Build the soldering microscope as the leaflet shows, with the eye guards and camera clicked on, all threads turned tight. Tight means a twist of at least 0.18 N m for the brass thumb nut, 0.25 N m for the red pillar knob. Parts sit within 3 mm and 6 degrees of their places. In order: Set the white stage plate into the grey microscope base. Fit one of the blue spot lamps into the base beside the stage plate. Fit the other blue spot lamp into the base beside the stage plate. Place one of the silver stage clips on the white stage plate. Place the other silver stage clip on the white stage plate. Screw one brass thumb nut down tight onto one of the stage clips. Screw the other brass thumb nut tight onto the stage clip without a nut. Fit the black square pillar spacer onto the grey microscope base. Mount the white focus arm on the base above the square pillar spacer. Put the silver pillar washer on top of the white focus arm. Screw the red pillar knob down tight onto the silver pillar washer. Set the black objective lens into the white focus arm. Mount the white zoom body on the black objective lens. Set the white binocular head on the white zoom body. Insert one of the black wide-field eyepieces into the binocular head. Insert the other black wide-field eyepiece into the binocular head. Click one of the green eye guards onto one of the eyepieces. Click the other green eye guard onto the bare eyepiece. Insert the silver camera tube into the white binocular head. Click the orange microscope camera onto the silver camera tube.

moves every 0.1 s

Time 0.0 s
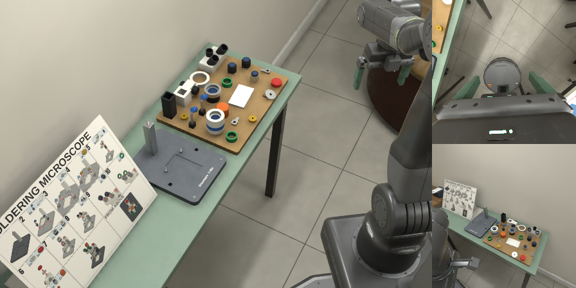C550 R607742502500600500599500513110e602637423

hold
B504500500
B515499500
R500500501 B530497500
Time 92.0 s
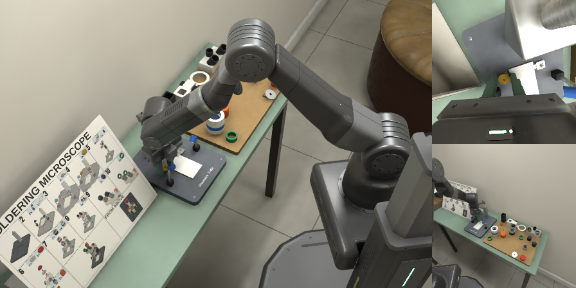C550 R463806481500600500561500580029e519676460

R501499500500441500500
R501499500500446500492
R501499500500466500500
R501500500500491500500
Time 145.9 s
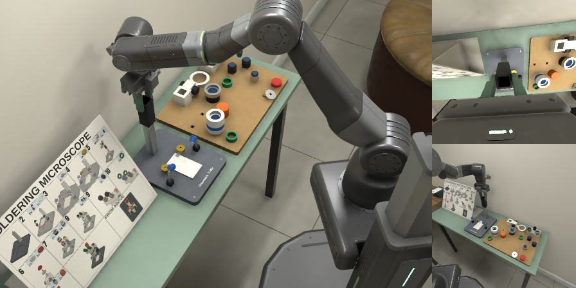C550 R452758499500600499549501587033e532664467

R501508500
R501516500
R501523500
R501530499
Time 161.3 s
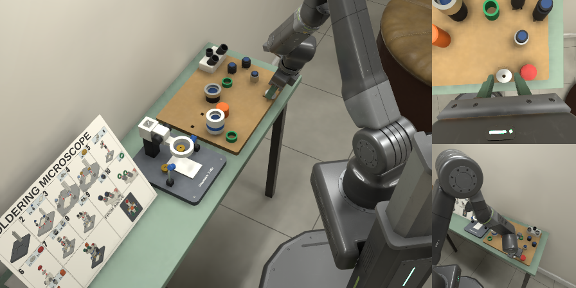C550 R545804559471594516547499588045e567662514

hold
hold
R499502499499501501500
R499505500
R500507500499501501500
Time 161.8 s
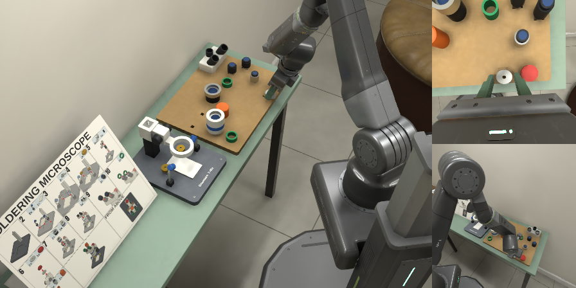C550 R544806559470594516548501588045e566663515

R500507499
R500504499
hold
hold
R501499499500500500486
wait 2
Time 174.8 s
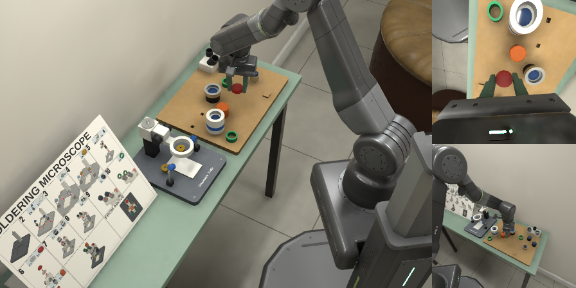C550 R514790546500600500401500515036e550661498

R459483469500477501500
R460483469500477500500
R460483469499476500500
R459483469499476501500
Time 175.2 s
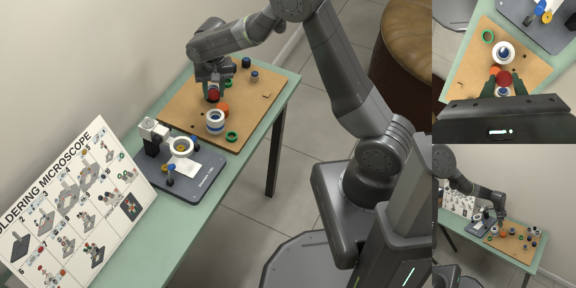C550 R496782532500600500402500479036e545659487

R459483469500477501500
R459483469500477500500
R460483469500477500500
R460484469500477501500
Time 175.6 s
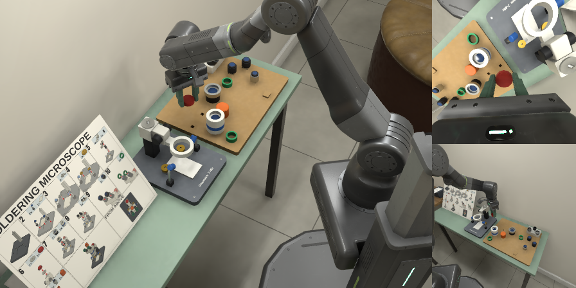C550 R477775518500600500416500446036e539660478

R459483469500477501500
R459483469500477500500
R460484470500477500500
R462487472499478500500
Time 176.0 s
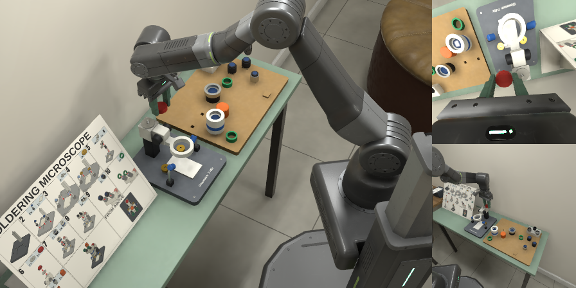C550 R459768505500600500440500420036e533663471

R467491475499481501500
R480500484500488501500
R493508493500495500500
R499508499
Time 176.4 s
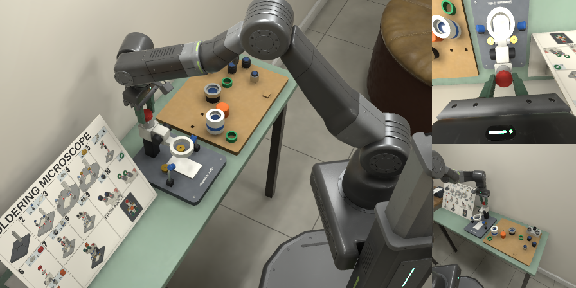C550 R451769499500600500453500412036e528668467

hold
R501499500500500501500
hold
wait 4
R501499501
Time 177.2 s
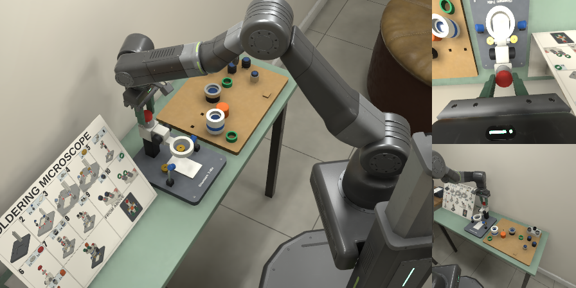C550 R451770499500600500453499412036e527668468

hold
hold
hold
R503501499
R505503498500500499500
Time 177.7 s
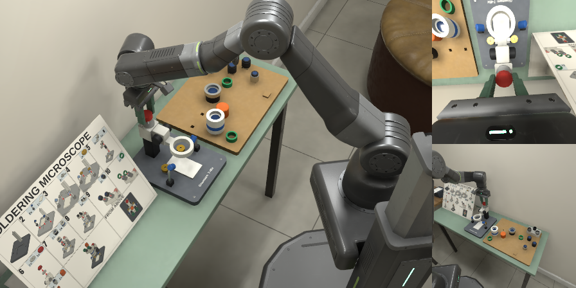C550 R451770499500600500453499412036e527668468

R503504498
R501504499
R501504500
R501504500
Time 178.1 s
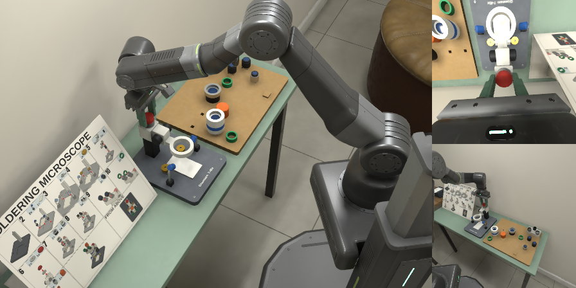C550 R452772499500600500453500412036e527668468

hold
hold
R501501499
R501502499500504500500
R501502499500524500500
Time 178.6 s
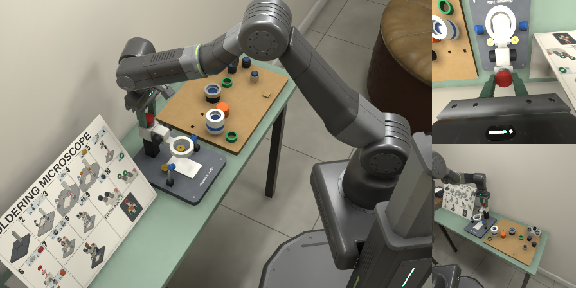C550 R452773499500600500451500413036e527669468

R501502499500546500500
R501502499500556500500
R501502499500558500500
R501502500500559500500
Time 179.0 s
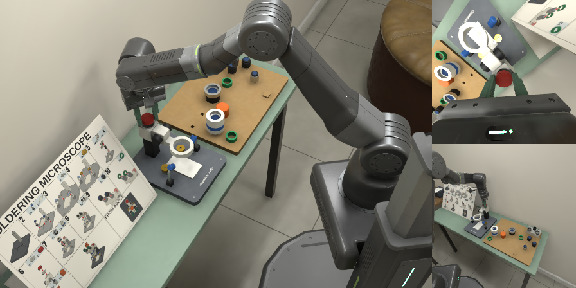C550 R452773499500600500404500471036e527669468

R501502500500559500500
R501502500500559500500
R501502500500559500500
R501502500500559500500
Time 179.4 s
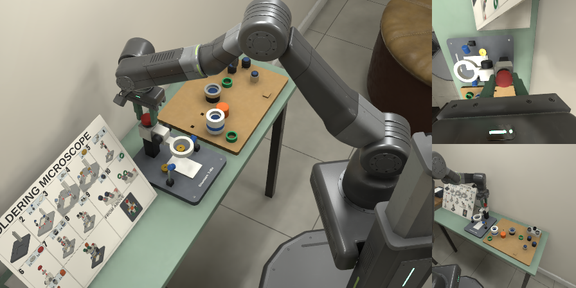C550 R451773499500600500417500555036e526669468

R502502500500558499500
R502502500500558499500
R502502500500559500500
R502502500500559500500
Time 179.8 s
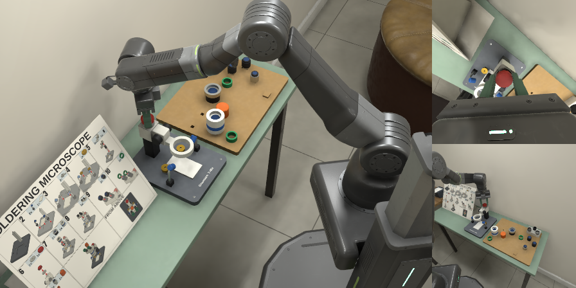C550 R451773499500600500489500599036e526669468

R502502500500559499500
R502502500500559499500
R502502500500558500500
R502502499500558500500
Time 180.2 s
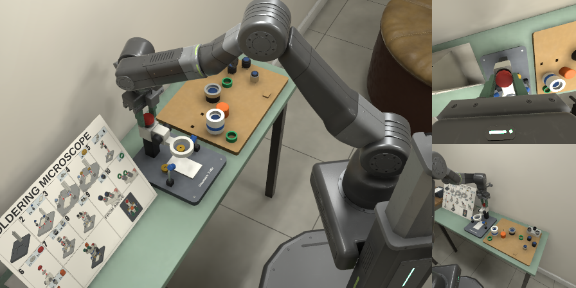C550 R451773499500600500570500572036e526669468

R502502499500559500500
R502502499500559500500
R502502499500559500500
R502502499500559500500
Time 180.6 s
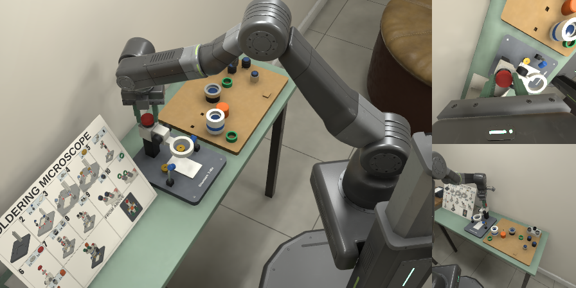C550 R452773499500600500600500491036e526669468

R502502499500558500500
R502502499500558500500
R502502499500559500500
R502502499500559500500
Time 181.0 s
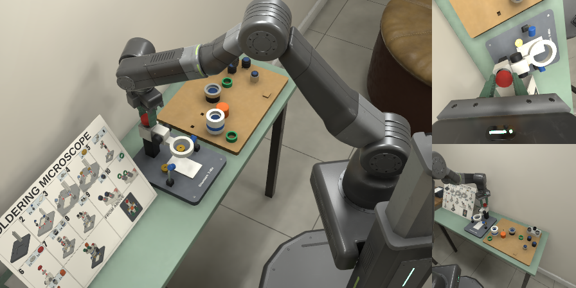C550 R452773499500600500557500418036e526669468

R502502499500555500510
R501502499500535500506
R501502499500513500500
R501502499500503500500
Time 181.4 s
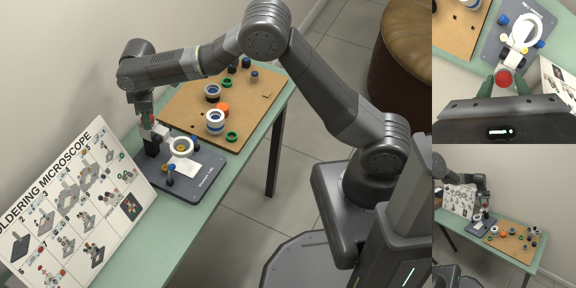C550 R452774499500600500508500400046e526669468

hold
hold
hold
hold
R501500500500476500500
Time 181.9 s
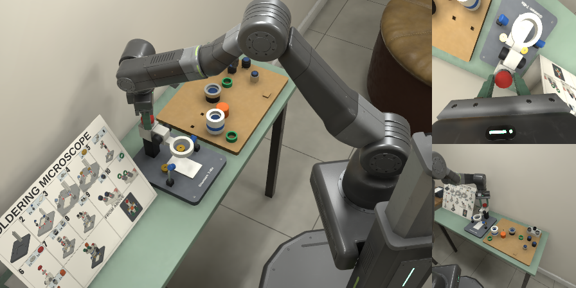C550 R452774499500600500507500400042e526669468

R500502500500451500500
R500502500500442500500
R501500500500442500500
R501499500500442500500
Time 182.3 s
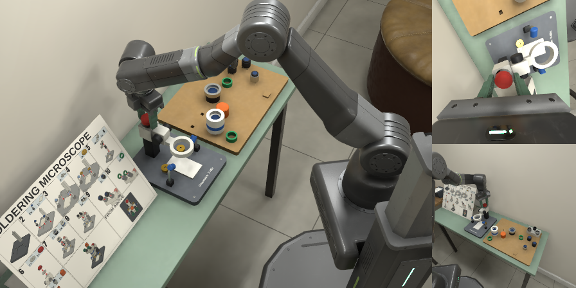C550 R452774499500600500577500436042e526669468

R501499500500442500500
R501499500500442500500
R501499500500442500500
R501499500500442500500
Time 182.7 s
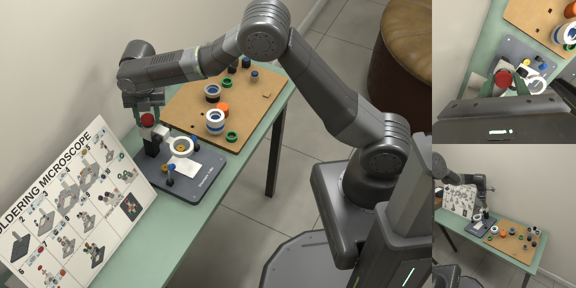C550 R452774499500600500598500519042e526669468

R501500500500442500500
R501500500500442500500
R501499499500442500500
R501499499500442499500
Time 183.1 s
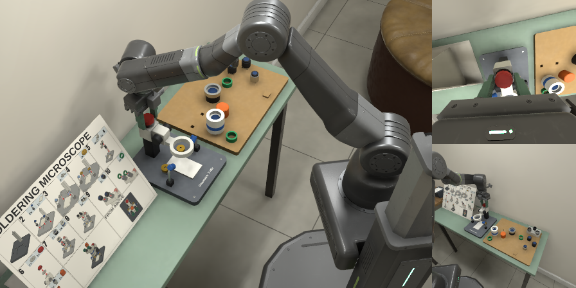C550 R452774499500600500548500588042e526669468

R501499500500442499500
R501500500500442500500
R501499500500442500500
R501499500500442500500
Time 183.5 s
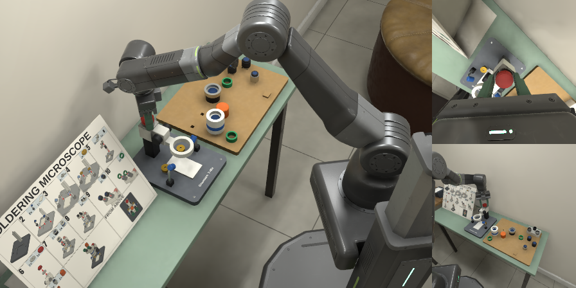C550 R452774499500600500463500593042e526669468

R501499500500442500500
R501499500500442500500
R501499500500441500500
R501500500500441500500
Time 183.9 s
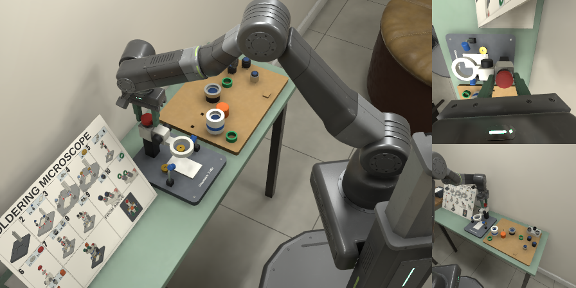C550 R452774499500600500404500529042e526669468

R501500500500442500500
R501499499500442500500
R501499499500442500500
R501499500500442500500
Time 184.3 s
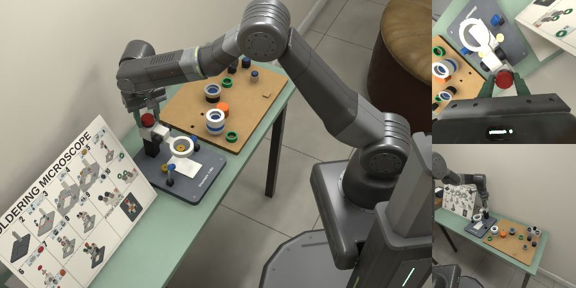C550 R452774499500600500417500445042e526669468

R501499500500446500488
R501499500500466500500
R501499500500487500500
hold
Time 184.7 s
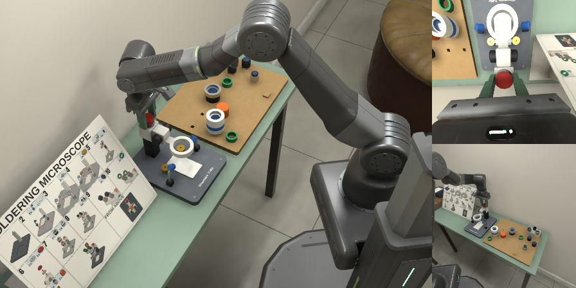C550 R452774499501600500456500410037e526669468

hold
hold
hold
R501500500500525500490
R501500500500549501500
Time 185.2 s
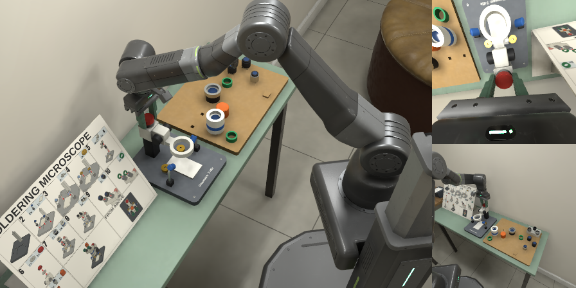C550 R452774499500600500435500424037e526669468

R501500500500557501500
R501499500500558500500
R501499500500558500500
R501499500500558501500
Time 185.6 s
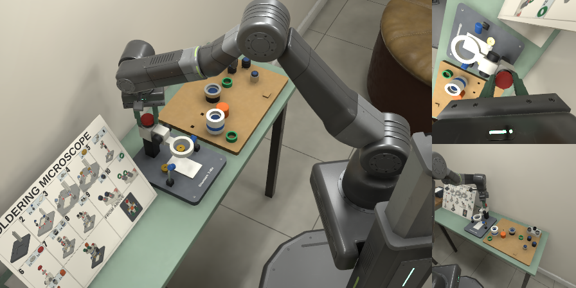C550 R452774499500600500400500501036e526669468

R501499500500558500500
R502499500500559500500
R502499500500559501500
R502499500500558500500
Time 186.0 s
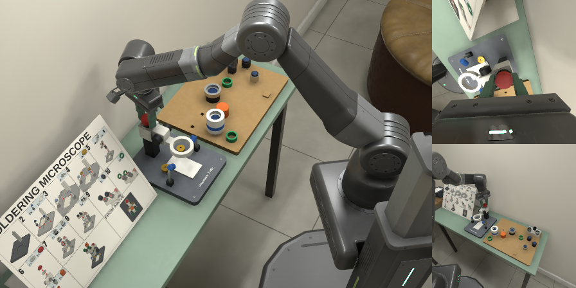C550 R451774499500600499438501579036e526669468

R502499500501558500500
R503499500501558500500
R503499500500558500500
R503499500500558500500
